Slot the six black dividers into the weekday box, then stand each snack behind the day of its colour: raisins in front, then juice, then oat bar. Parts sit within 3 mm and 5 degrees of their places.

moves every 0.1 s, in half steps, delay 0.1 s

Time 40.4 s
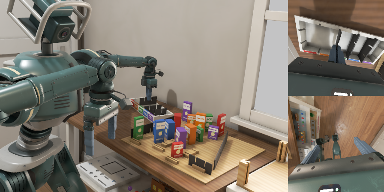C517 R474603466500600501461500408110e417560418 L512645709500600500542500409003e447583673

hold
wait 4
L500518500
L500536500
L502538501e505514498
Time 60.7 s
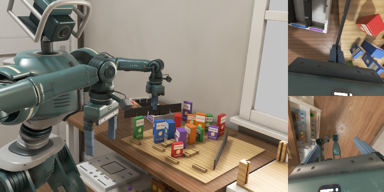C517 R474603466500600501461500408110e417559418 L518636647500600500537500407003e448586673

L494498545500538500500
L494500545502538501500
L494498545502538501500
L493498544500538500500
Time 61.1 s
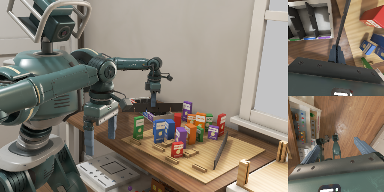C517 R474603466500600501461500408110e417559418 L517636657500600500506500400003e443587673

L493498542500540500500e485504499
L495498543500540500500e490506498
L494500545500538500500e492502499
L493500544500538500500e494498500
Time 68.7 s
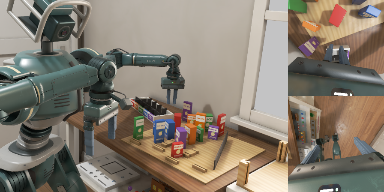C517 R474603466500600500461500408110e417559418 L543630649500600500401500488020e471579669

L560492409498518499500
L560494409498518499500
L559494408500520500500
L558492410501520498500
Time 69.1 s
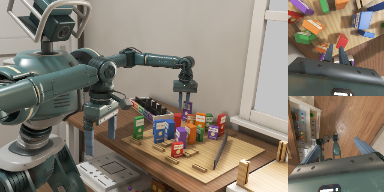C517 R474603466500600500461500408110e417559418 L555629630499600500400499502020e487576660

L559492408501518498500e572478441
L559492408500518500500
L558492410500518500500
L558494410500520500500
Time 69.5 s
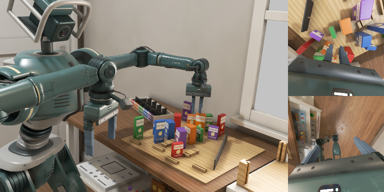C517 R474603466500600500461500408110e417559418 L568627610499600500401499516020e503572646

L559494408498520499500
L559494408498518499500
L556494410501518498500
L556500410501520498500
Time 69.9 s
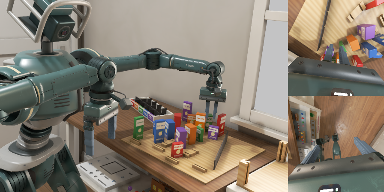C517 R474603466500600500461500408110e417559418 L580626591499600500405499530020e515571627

L557512414500518500500
L547538428500512500500
L534556446
L521560471
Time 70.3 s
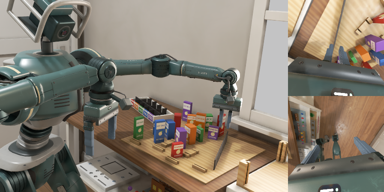C517 R474603466500600500461500408110e417559418 L590633575499600500408499539020e521575603

L510550489
L503528499
hold
hold
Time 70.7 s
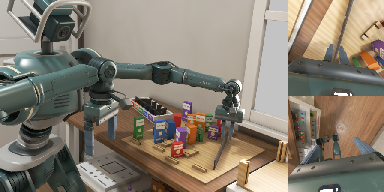C517 R474603466500600500461500408110e417559418 L591640573499600500408499538020e522579600

L502500501
hold
hold
hold
L488510504
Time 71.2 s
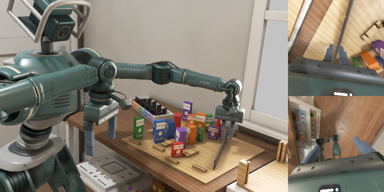C517 R474603466500600501461500408110e417559418 L592640573500600500408500538020e522579600

L480524510
L483538511
L492544504
L498542499
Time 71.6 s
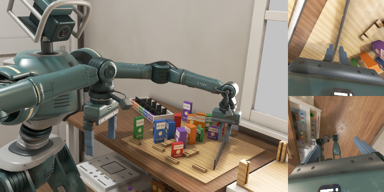C517 R474603466500600500461500408110e417559418 L588646575500600500408500538020e521581606

L501534498
L500520500
hold
hold
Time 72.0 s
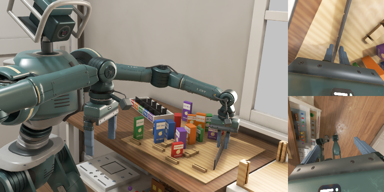C517 R474603466500600501461500408110e417559418 L588651575500600500408500538020e521584605

L500500500500500500480
hold
hold
hold
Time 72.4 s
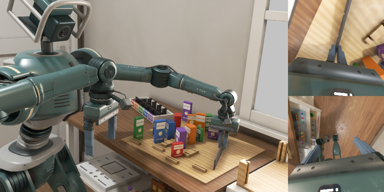C517 R474603466500600500461500408110e417559418 L588651575500600500408500538004e521584605

hold
hold
L500474500
L500446500
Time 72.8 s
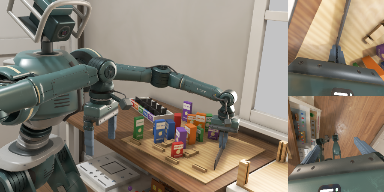C517 R474603466500600500461500408110e417559418 L588650575500600500408500538003e521583605

L499424502
L499416504
L494414511
L488416521
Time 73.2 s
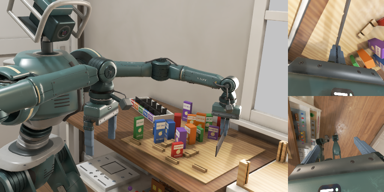C517 R474603466500600501461500408110e417559418 L588635575500600500408500538003e521577607

L480424537
L473432552500498500500e481462563
L464450570500490500500
L456468586500482500500
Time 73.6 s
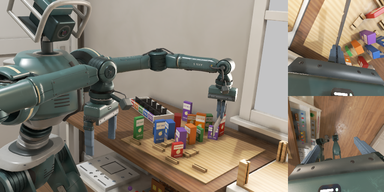C517 R474603466500600501461500408110e417559418 L583619584500600500407500537003e518569618

L452488593499478502500
L451498595499478502500
L451506595500480500500
L451510595500482500500
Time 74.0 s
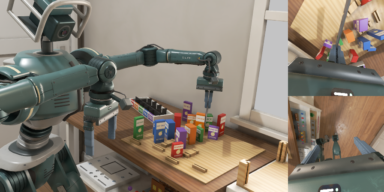C517 R474603466500600501461500408110e417559418 L572617607500600500402500520003e506569642

L451510595500482500500
L451508595501480503500
L449508594501480503500
L451508595500480500500
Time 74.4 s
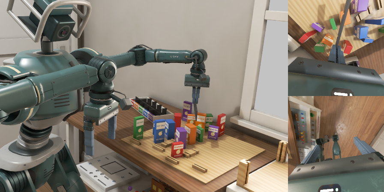C517 R474603466500600501461500408110e417559418 L561619627500600500400500506003e493572656

L451510595500482500500
L450510597500482500500
L448510596500480500500
L449510594500480500500
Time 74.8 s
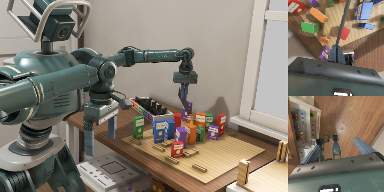C517 R474603466500600501461500408110e417559418 L552621645500600500400500494003e482576664

L451508595502482501500e443522522
L451508595501482503500e445524518
L451510595499480502500e448524515
L451510595500480500500
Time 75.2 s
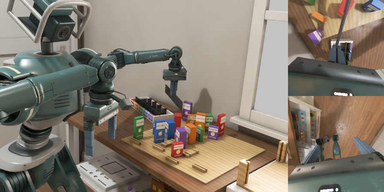C517 R474603466500600501461500408110e417559418 L540623668500600499402500478003e466582670

L449510594500482500500
L449512594502480501500
L452516593502478501500
L452522591500478500500e469510504
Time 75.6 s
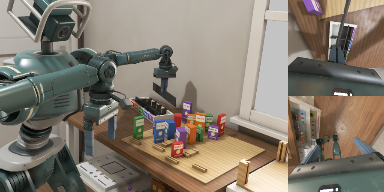C517 R474603466500600501461500408110e417559418 L529626688500600500407500463003e457584672

L457534582500486500500e476512502
L464546570e483512500
L477548545
L488542521
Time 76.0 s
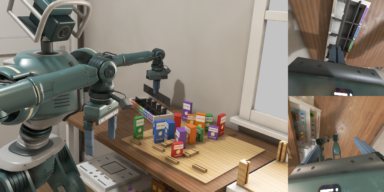C517 R474603466500600501461500408110e417559418 L521634703500600499409500458003e453586673

L495526507
L499508502
hold
hold
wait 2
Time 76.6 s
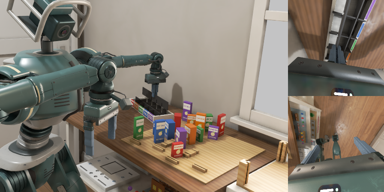C517 R474603466500600501461500408110e417559418 L521638704500600500409500458003e453586673

hold
L500516500
L502530501
L502532501
L500524500
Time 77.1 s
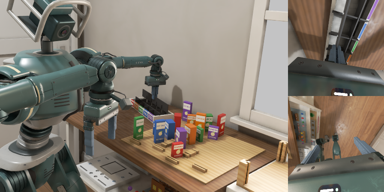C517 R474603466500600500461500408110e417559418 L521642704500600500409500458003e453586673

L500512500
L500504500
L500500500
hold
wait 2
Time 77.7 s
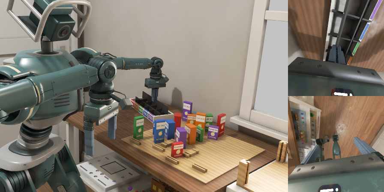C517 R474603466500600500461500408110e417559418 L521644704500600500409500458003e453587673

hold
L500508500
L500518500
L500522500
L500524500e501512498
L500526500e501512498
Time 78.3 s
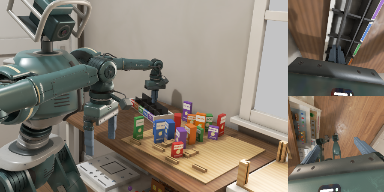C517 R474603466500600501461500408110e417559418 L521648704500600500409500458003e453588672

L500524500
L500514500
hold
hold
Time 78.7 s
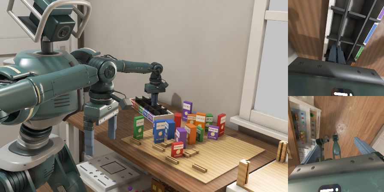C517 R474603466500600500461500408110e417559418 L521652704500600500409500458003e454588672

L500502500500500500513
hold
hold
hold
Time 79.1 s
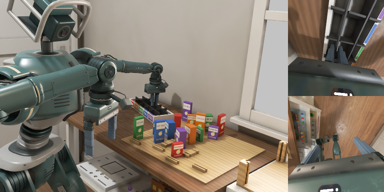C517 R474603466500600500461500408110e417559418 L521652704500600500409500458016e454588672

hold
hold
L503474497
L507448492500500500519
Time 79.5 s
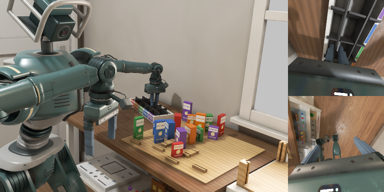C517 R474603466500600500461500408110e417559418 L521652704500600500409500458016e454588672

L516436478500498500500
L527436465500494500500
L535448457500482500500
L538464454500470500500e529498498
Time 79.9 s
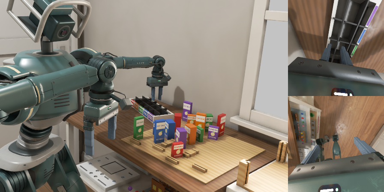C517 R474603466500600500461500408110e417559418 L525638699500600500411500454035e455585672

L544476450500464500500
L550480444500462500500
L552484438500462500500
L552484438500464500500
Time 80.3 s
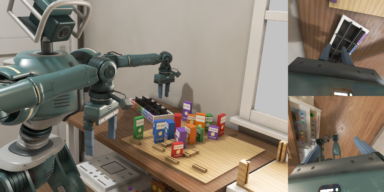C517 R474603466500600500461500408110e417559418 L535633687500600500426500433035e463583671

L552484438498464499500
L552486438498462499500
L552486438500462500500
L554484439500464500500
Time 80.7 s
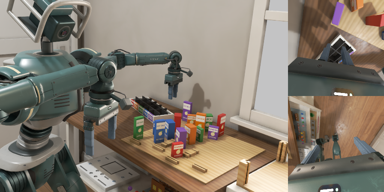C517 R474603466500600500461500408110e417559418 L546630674500600500447500415035e473579668

L552484438498464499500
L551486440500462500500
L548490443500462500500
L545496446500464500500
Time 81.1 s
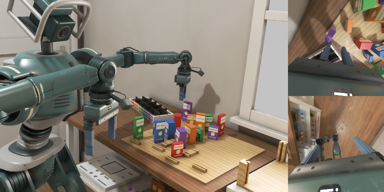C517 R474603466500600500461500408110e417559418 L556627663500600500469500405035e481577664

L541512451500472500500
L540528453501482498500e538488471
L529540468501492498500e526492480
L514538484
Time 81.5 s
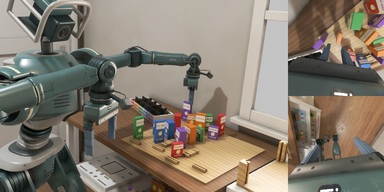C517 R474603466500600500461500408110e417559418 L566631650500600500490500400035e492573657

L504526495
L500510500
hold
hold
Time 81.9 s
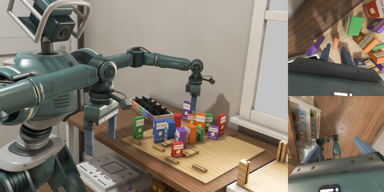C517 R474603466500600500461500408110e417559418 L567635649500600500490500400035e492574657

hold
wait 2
L500524500
L499546502
L499554502
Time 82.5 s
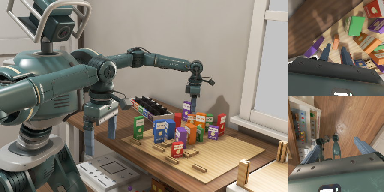C517 R474603466500600501461500408110e417559418 L567640650500600500490500400035e493575656

L499546502
L500526500
hold
hold
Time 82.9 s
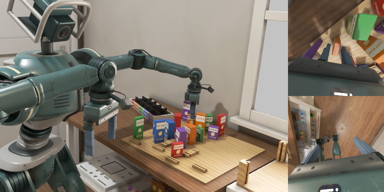C517 R474603466500600500461500408110e417559418 L567646650500600500490500400035e493576656

L500500500500500500482
hold
hold
hold
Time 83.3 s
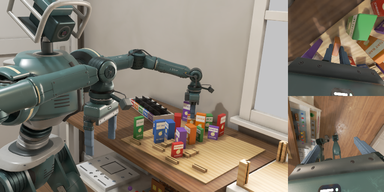C517 R474603466500600500461500408110e417559418 L567646650500600500490500400019e493576656

hold
hold
L497474503
L491448507
L477434522
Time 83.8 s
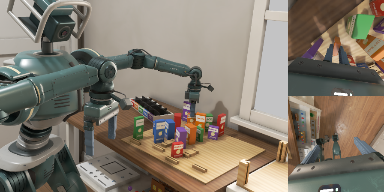C517 R474603466500600500461500408110e417560418 L566642650500600500490500400018e493576656

L464434534500502500500
L455448543500512500500
L449464547500524500500
L442478554500532500500
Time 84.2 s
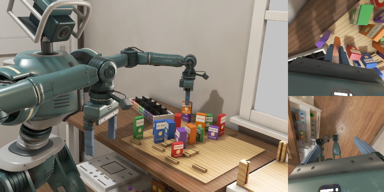C517 R474603466500600501461500408110e417560418 L557629659501600500481500402018e482577664

L438486559500536500500
L432494565501538503500
L426498569501538503500
L424502570500538500500e431530520
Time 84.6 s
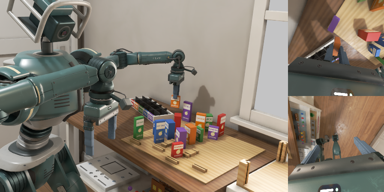C517 R474603466500600501461500408110e417560418 L545627670500600500458500409018e472580669

L423502572500538500500e435534515
L423502572499538502500
L424502570499538502500
L424502570500538500500
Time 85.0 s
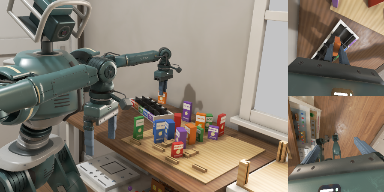C517 R474603466500600501461500408110e417559418 L526628688500600499432500427018e454587672

L426502569500538500500
L432502565500538500500e452490504
L438504559502536501500e461490503
L442506555502530501500e464496500
